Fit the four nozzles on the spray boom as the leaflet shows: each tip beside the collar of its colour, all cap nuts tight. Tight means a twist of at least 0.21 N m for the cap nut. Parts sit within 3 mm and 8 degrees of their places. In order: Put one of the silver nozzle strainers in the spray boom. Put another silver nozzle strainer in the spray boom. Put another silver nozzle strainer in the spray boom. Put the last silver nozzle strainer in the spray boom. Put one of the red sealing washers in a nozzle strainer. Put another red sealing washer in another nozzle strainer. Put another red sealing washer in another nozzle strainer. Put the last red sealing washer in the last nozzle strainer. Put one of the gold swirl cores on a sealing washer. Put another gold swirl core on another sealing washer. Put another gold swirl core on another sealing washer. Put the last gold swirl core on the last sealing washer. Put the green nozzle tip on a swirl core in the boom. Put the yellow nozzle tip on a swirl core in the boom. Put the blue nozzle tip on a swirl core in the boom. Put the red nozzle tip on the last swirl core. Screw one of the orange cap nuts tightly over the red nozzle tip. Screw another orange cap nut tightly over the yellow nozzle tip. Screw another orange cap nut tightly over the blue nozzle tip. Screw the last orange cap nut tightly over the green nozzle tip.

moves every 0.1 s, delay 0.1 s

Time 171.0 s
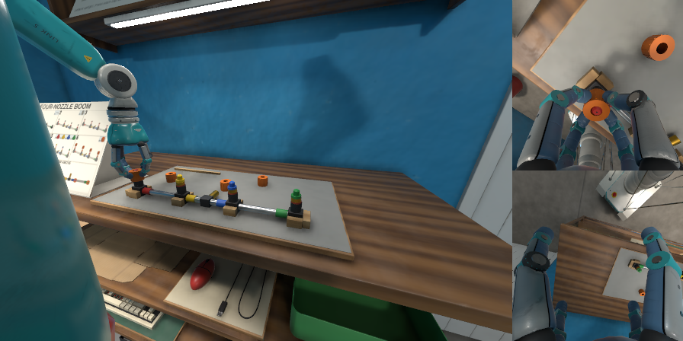C519 R567468277500600500430500571126t500427623i572500623m500572623r428500623e594428211 L422538350500600500525500597023t500517623i519500622m500480622r482500622e390440302 E547519

Li470499481m502530482r529499481
Li470499481m502530482r529499481
L500499500501493500500i470499481m502530482r529499481
L499500500501475500500i470499481m502530482r529499481
L499500501500460499500i470499481m502530482r529499481
L498501501500454499500i470499481m502530482r529499481
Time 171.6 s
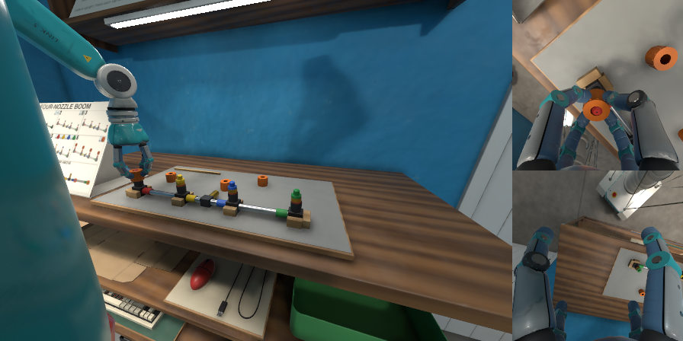C519 R567468277500600500430500571126t500427623i572500623m500572623r428500623e594428211 L422538350500600500502500600024t500517623i519500622m500480623r482500622e391439302 E547519

L498501499500452500500i470499481m502532481r529499481
L498501497500452500500t500483490i469499480m502534479r526499482
L500501496500451500500t500487493i471498481m502537478r527498482
L501501496500451500500i470498480m502539475r526498482
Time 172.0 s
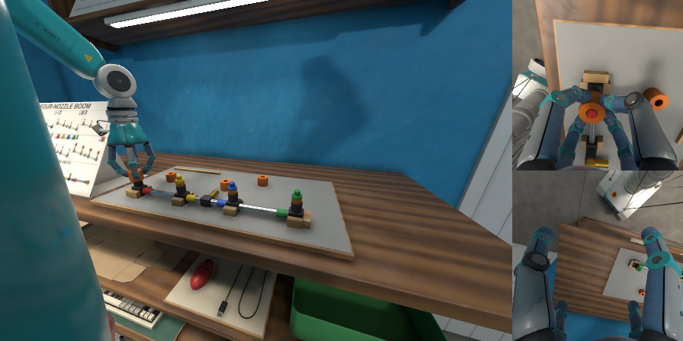C519 R567468277500600500430500571126t500427623i572500623m500572623r428500623e594428211 L421538350500600500438500579023t500512621i520500622m500475625r485500621e392438302 E547519

L501500495500451499500i469497480m502537476r524497484
L503500496501451499500t501487492i469497480m503537477r524497484
L502501497500451500500t501485491i468497480m503537476r524496485
L503501497500451499500t501484490i467496479m503534478r523496485
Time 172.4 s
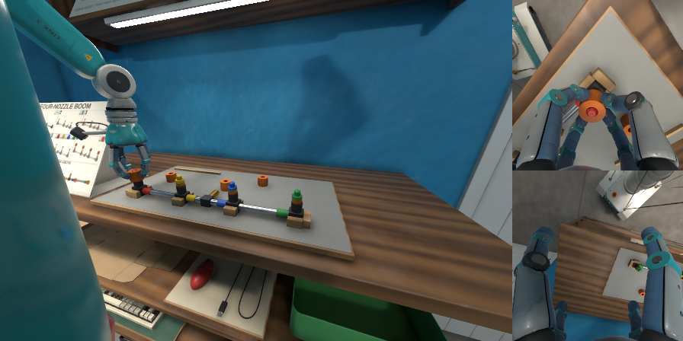C519 R567468277500600500430500571126t500427623i572500623m500572623r428500623e594428211 L421538350499600501402499521023t500514622i522500623m500477624r486500621e394436303 E547519

L501500498500451499500t501482490i466496478m503535477r524496485
L500500498500455499500t501481489i467496479m503532479r524496484
L501500498500471499500t501481489i467496479m503532479r524496485
Lt501480489i467497478m503532479r526496484
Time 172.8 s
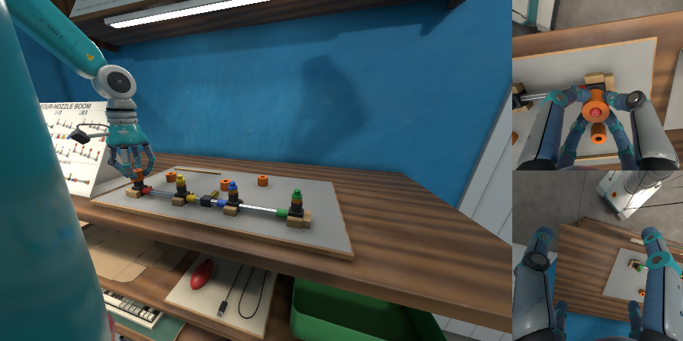C519 R567468277500600500430500571126t500427623i572500623m500572623r428500623e594428211 L421539349500600500409500459023t500517623i520500622m500480623r483500622e396434304 E547519

L500499500500497500500t501480489i468497479m503532479r527496484
Lt501480488i469497479m503532479r527496483
Lt501480488i470497480m503532479r527496483
L500500500500502500500i470497480m503532479r527496484
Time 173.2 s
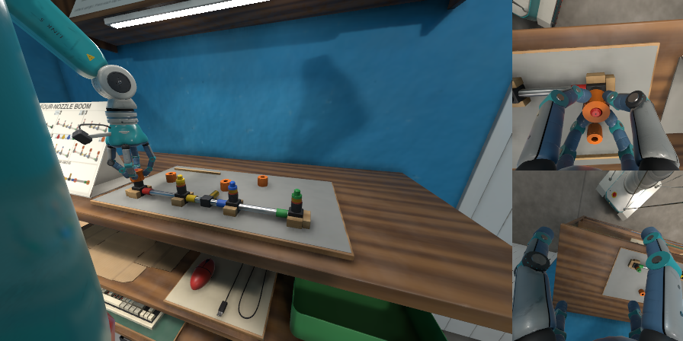C519 R567468277500600500430500571126t500427623i572500623m500572623r428500623e594428211 L421539349500600500410500456024t500517623i520500622m500480623r482500622e396434304 E547519

L499500500500519500500i469497480m503532479r527496484
L499500500500536500500t501480488i469497479m503532478r526496483
L499500500500544500500t501480489i468497479m503533478r526496484
L499499500499546500500t501480489i469497479m503532479r526496484
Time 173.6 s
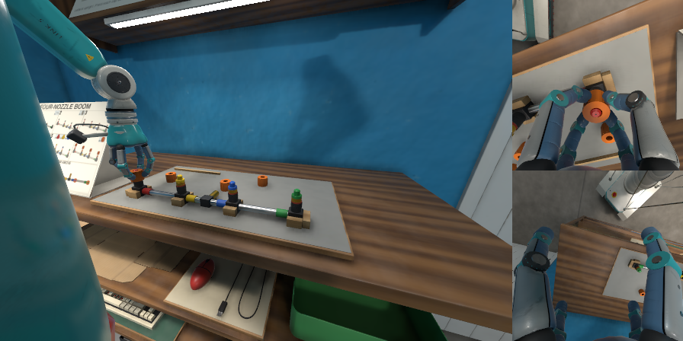C519 R567468277500600500430500571126t500427623i572500623m500572623r428500623e594428211 L421539349500600500400500491023t500517623i519500622m500480623r482500622e395434304 E547519

L499500501499546501500t501480488i469497479m503531479r526496484
L499500501500546501500t501480488i468497478m503532479r526496484
L499500500500546500500t501480488i469497479m503531479r526496484
L499500500499546500500t501480488i469497479m503532479r526496484
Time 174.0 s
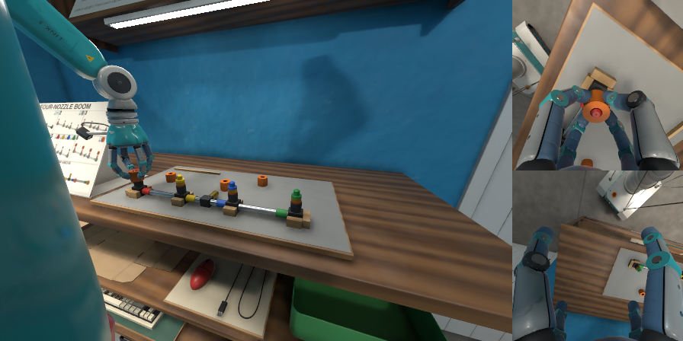C519 R567468277500600500430500571126t500427623i572500623m500572623r428500623e594428211 L421539350500600500417500556023t500517623i519500622m500480623r482500622e394435303 E547519

L500500500499547500500t501480488i469497478m504532479r526496484
L500500500500547501500t501480489i469497479m504531480r526496485
L500499500500547501500t501480489i469497480m504532479r526496485
L500500500500547500500t501480489i469496480m504532479r526496485
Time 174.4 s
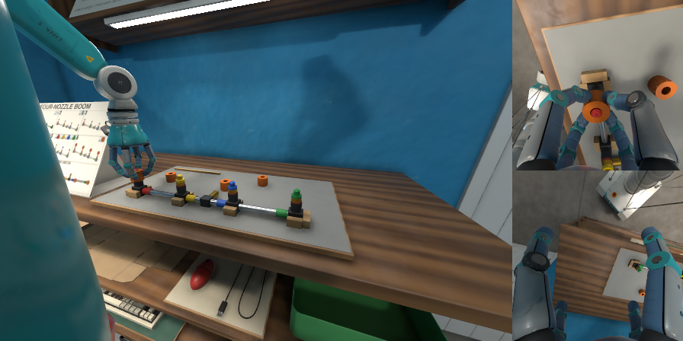C519 R567468277500600500430500571126t500427623i572500623m500572623r428500623e594428211 L422539350500600500472500596023t500517623i519500622m500480623r482500622e393436303 E547519

L500500500500546500500t501480488i469497479m504532478r526496484
L500500500500546500500t501480488i469496479m504532479r526496484
L500500500499547501500t501480488i469496479m504532479r526496484
L500500500500547501500t501480488i469496479m504531479r526496484
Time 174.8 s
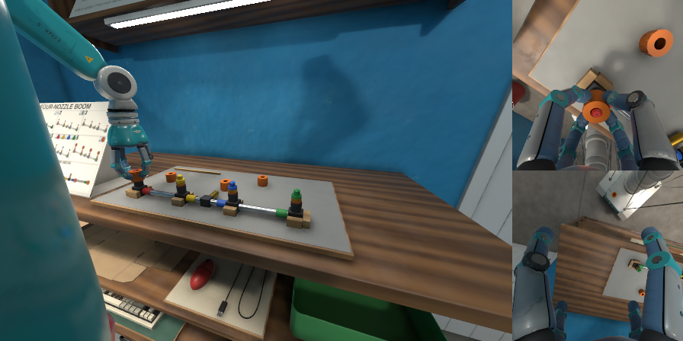C519 R567468277500600500430500571126t500427623i572500623m500572623r428500623e594428211 L422539350500600500539500592023t500517623i519500622m500480623r482500622e393437303 E547519

L500500499500547500500t501480489i469496480m504531480r526496485
L500499499500546500500t501480489i469496480m504531480r526496485
L500499500500546501500t501480489i469496480m504532479r525496485
L500500499500547501500t501480489i469496479m504532479r525496485
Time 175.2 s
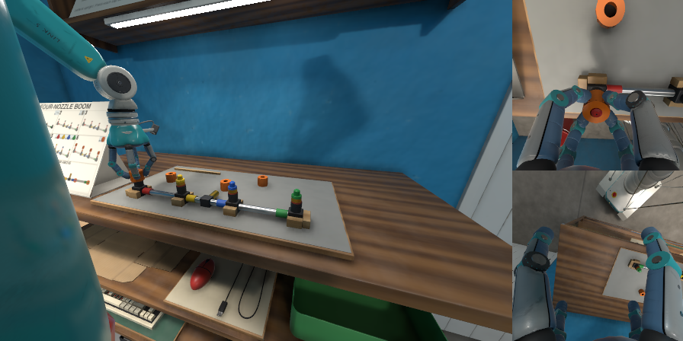C519 R567468277500600500430500571126t500427623i572500623m500572623r428500623e594428211 L422539349500600500589500546023t500517623i519500622m500480623r482500622e392438303 E547519

L500500499500547500500t501480488i468496478m504532479r526496485
L500499499500547500500t501480488i469496479m504531479r525496485
L500500499500547500500t501480488i469496479m504531479r525496485
L500500499500547501500t501480488i469496479m504532479r525496485
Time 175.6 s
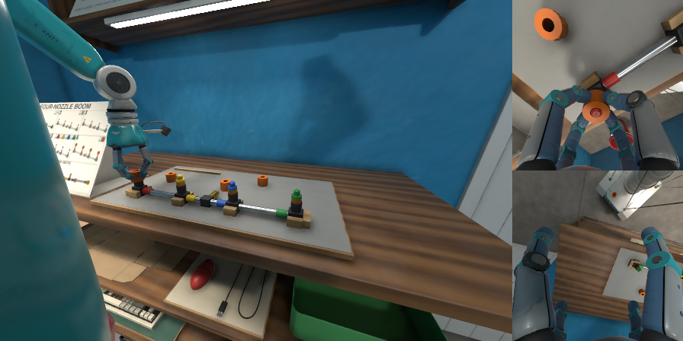C519 R567468277500600500430500571126t500427623i572500623m500572623r428500623e594428211 L422539349500600500598500478023t500517623i519500622m500480623r482500622e391438302 E547519

L500499499500547501500t501480488i469496479m504532479r525496485
L500500500499546500500t501480489i469496479m504532479r525496485
L499500500499546500500t501480489i469496479m504532479r525496485
L499500499500547500500t501480488i468496478m504532479r525496485
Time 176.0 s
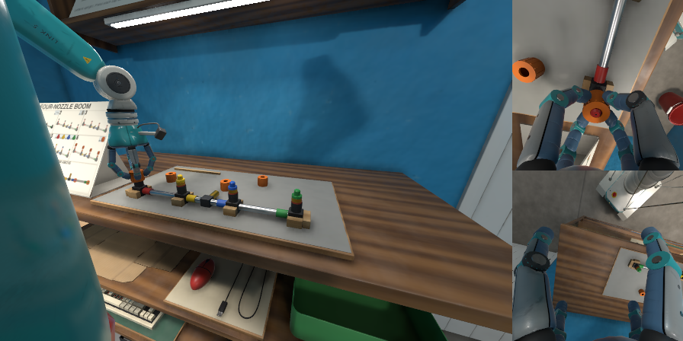C519 R567468277500600500430500571126t500427623i572500623m500572623r428500623e594428211 L422539349500600500562500421023t500517623i519500622m500480623r482500622e391439302 E547519

L499500499500547500500t501480489i469496479m504532479r525496486
L499499499500546500500t501480488i469496479m504532479r525496485
L499500499500545500500t501480488i469496479m504532479r525496485
L500500499500531500500t501480489i469496479m504532479r525496486
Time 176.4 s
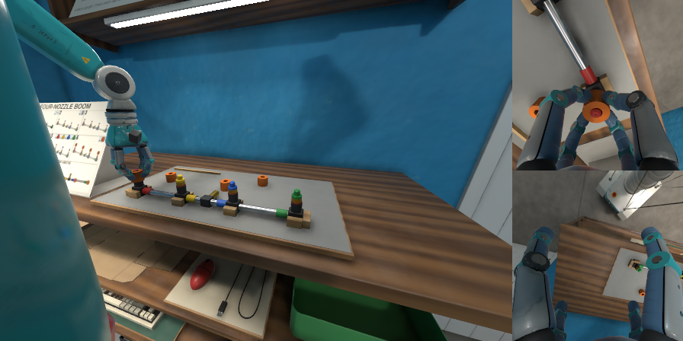C519 R567468277500600500430500571126t500427623i572500623m500572623r428500623e594428211 L422539349500600500497500400023t500517623i519500622m500480623r482500622e390439301 E547519

L500499499500514500500t501480488i469496479m504532479r525496485
L500499499500504500500t501480488i468496478m504532479r525496485
Lt501480488i468496478m504532479r525496485
Lt501480489i469496479m504532479r525496486
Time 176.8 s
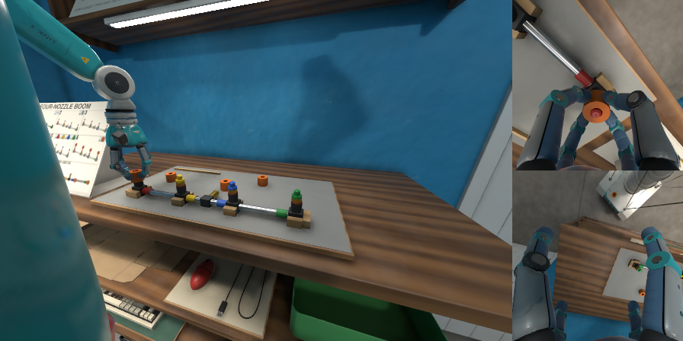C519 R567468277500600500430500571126t500427623i572500623m500572623r428500623e594428211 L422539349500600500476500403023t500517623i519500622m500480623r482500622e390440301 E547519

Lt501480489i469496479m504532479r525496486
L500500500t501484491i474498484m502526484r521498489
Lt500494497i489499495m502511495r508499496
L500500501500499500500t500501500i501500500m500499500r499500500
L500500501500498500500t500502500i502500500m500498500r498500500
L500500500500496500500t500503500i503500500m500497500r497500500
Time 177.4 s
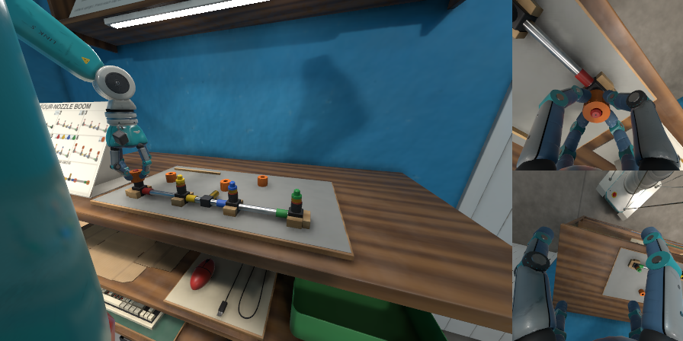C519 R567468277500600500430500571126t500427623i572500623m500572623r428500623e594428211 L422539349500600500477500403026t500518623i520500622m500479623r481500622e390440301 E547519

L500500500500478500500t500504500i503500500m500496500r497500500
L500500500500457500500t500507499i506500500m500495500r494500500
L499499500501447499500t500505500i504500501m500497500r495500501
L499498500501445499500i502500501
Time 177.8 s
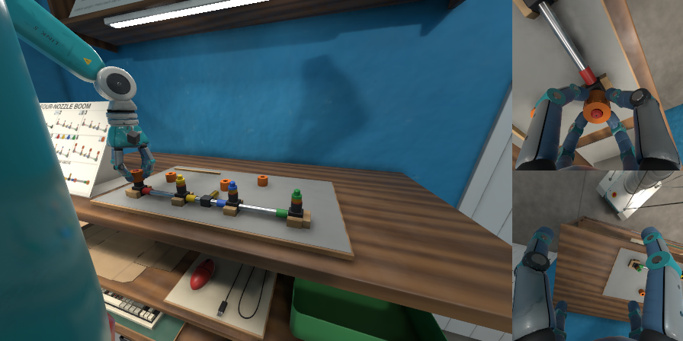C519 R567468277500600500430500571126t500427623i572500623m500572623r428500623e594428211 L422539349500600500510500400034t500523623i524500622m500475623r478500622e391439302 E547519

L499498500501444500500e501499501
L500499500500444500500
L500499500500444499500
L499499500501444500500
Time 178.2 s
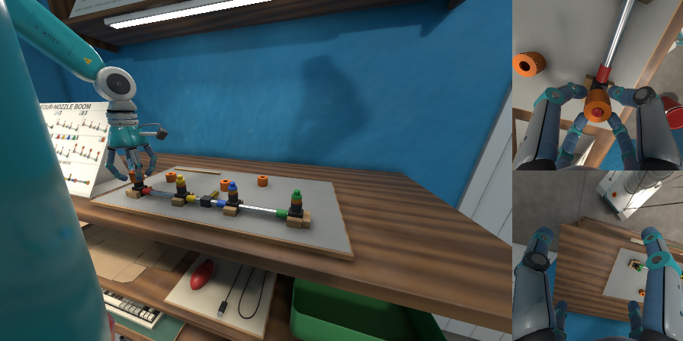C519 R567468277500600500430500571126t500427623i572500623m500572623r428500623e594428211 L422540349500600500580500440039t500526623i526500623m500474623r474500623e391439302 E547519

L499498499501444500500
L500499499501445499500
L500499500501445499500
L500499500500444500500e502499501
